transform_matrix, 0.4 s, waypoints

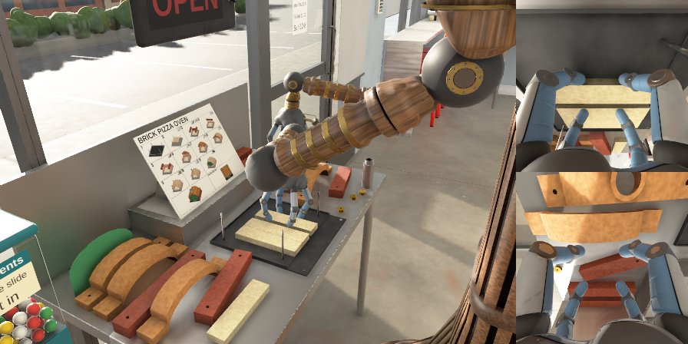R 750 -396 133, 10 0 -99, 70 71 7, 92, tips 0 -56 179, 56 0 179, 0 56 179, -56 0 179. L 581 -44 37, 0 26 -97, -70 -69 -18, 91, tips 0 56 179, 55 1 179, 0 -55 179, -55 0 179. Base. Camera 20 1020 787, 48 -76 -43, -86 -51 -4
right matrix: -0.710 0.696 0.104 0.750 0.700 0.714 0.002 -0.396 -0.073 0.074 -0.995 0.133; gripper: 0.092; thumb: 0.000 -0.056 0.179; index: 0.056 0.000 0.179; middle: 0.000 0.056 0.179; ring: -0.056 0.000 0.179
left matrix: 0.711 -0.703 -0.003 0.581 -0.679 -0.687 0.258 -0.044 -0.183 -0.181 -0.966 0.037; gripper: 0.091; thumb: 0.000 0.056 0.179; index: 0.055 0.001 0.179; middle: 0.000 -0.055 0.179; ring: -0.055 0.000 0.179
base: 0.000 0.000 0.000

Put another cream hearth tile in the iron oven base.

right matrix: -0.710 0.696 0.103 0.750 0.700 0.714 0.001 -0.396 -0.073 0.073 -0.995 0.133; thumb: 0.000 -0.055 0.179
left matrix: 0.711 -0.704 -0.003 0.581 -0.679 -0.687 0.260 -0.029 -0.185 -0.182 -0.966 0.036; thumb: 0.000 0.055 0.180; index: 0.055 0.000 0.179; middle: -0.001 -0.055 0.179
